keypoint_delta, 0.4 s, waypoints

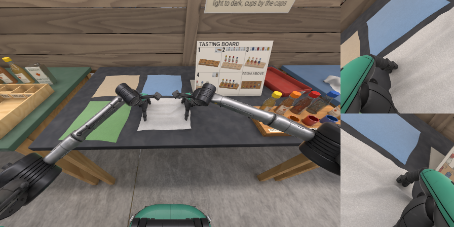R 80 434 434, -14 99 4, -3 -5 100, 96, tips 15 -12 123, 24 106 124, 7 106 125, -10 40 66, -21 39 60. L -126 434 429, 3 100 3, -1 3 -100, 96, tips 15 13 123, 24 -106 124, 6 -107 125, -10 -40 67, -21 -39 60. Base. Head 0 38. Camera 448, 0 73 68, 100 0 0

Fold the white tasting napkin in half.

R500505499500501500500501500t500501500i500500500m500500500r500499500l500500500 L500506500t500499501i500500500m500500500r500500499l500500500
